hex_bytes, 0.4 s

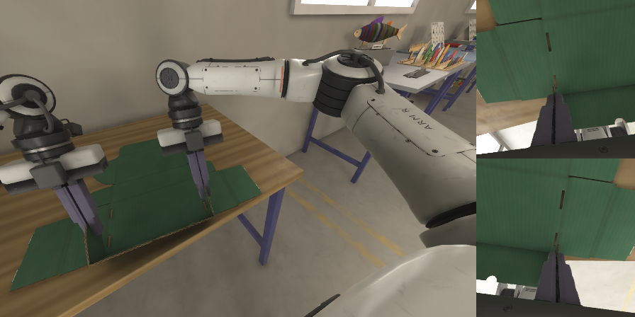R -84 345 296, 13 95 -29, 91 0 43, 2. L -297 346 196, 13 95 -29, 91 0 42, 2. Base. Camera 410, 0 63 78, 100 0 0

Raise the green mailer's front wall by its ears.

9C48769387DD61C78AC4595C87B9577D3626796C45800800800
